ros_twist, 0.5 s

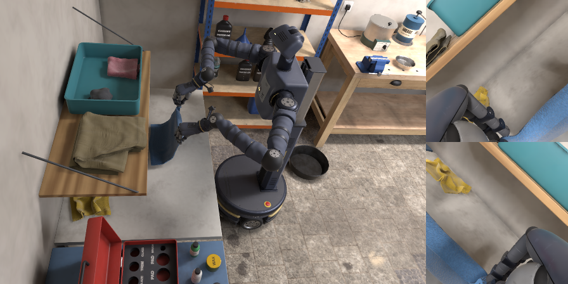R 563 20 992, 25 9 -96, 91 31 26, 0, tips 13 40 125, 18 48 125, 4 52 125, -13 47 122, -28 49 109. L 560 264 991, 25 -4 -97, -96 14 -26, 0, tips 14 -38 125, 22 -53 127, 4 -52 126, -12 -47 121, -27 -49 110. Base. Camera 673 1385 2204, -16 -66 -73, -99 9 13

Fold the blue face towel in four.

right_twist: {linear: {x: -0.001, y: -0.001, z: 0.051}, angular: {x: 0.00, y: 0.00, z: 0.00}}
right_gripper: {position: 0.000}
right_thumb: {thumb_x: 0.000, thumb_y: 0.000, thumb_z: 0.000}
right_index: {index_x: 0.000, index_y: 0.000, index_z: 0.000}
right_middle: {middle_x: 0.000, middle_y: 0.000, middle_z: 0.000}
right_ring: {ring_x: 0.000, ring_y: 0.000, ring_z: 0.000}
right_little: {little_x: 0.000, little_y: 0.000, little_z: 0.000}
left_twist: {linear: {x: 0.000, y: 0.001, z: 0.051}, angular: {x: 0.00, y: 0.00, z: 0.00}}
left_gripper: {position: 0.000}
left_thumb: {thumb_x: 0.000, thumb_y: 0.000, thumb_z: 0.000}
left_index: {index_x: 0.000, index_y: 0.000, index_z: 0.000}
left_middle: {middle_x: 0.000, middle_y: 0.000, middle_z: 0.000}
left_ring: {ring_x: 0.000, ring_y: 0.000, ring_z: 0.000}
left_little: {little_x: 0.000, little_y: 0.000, little_z: 0.000}
cmd_vel: {linear: {x: 0.000, y: 0.000}, angular: {z: 0.000}}
